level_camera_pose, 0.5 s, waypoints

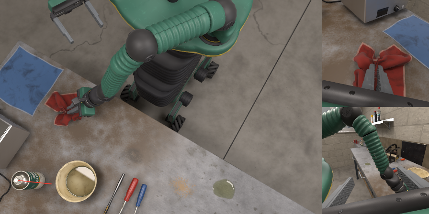R -263 1026 511, 57 21 -80, -77 -19 -60, 110. L -381 1320 298, -69 72 -11, -15 1 99, 7. Camera 2240, 0 97 23, 100 0 0
R434756378557521420423481440110 L405830325431572489485501599007

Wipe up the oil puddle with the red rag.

R434757378 L405821325432573490485500599007
